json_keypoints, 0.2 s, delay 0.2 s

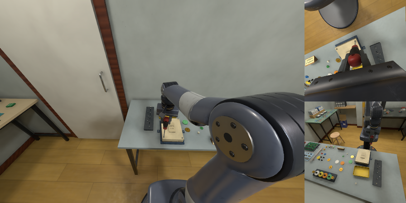R 412 80 1029, 1 0 -100, 14 99 0, 31. Base. Camera 26 155 1504, 77 1 -64, 2 -100 0
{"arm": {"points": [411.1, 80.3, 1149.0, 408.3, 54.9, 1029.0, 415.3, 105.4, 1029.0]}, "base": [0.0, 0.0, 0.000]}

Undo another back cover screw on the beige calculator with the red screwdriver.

{"arm": {"points": [411.3, 73.5, 1167.8, 397.3, 57.7, 1047.9, 426.1, 88.0, 1047.8]}}
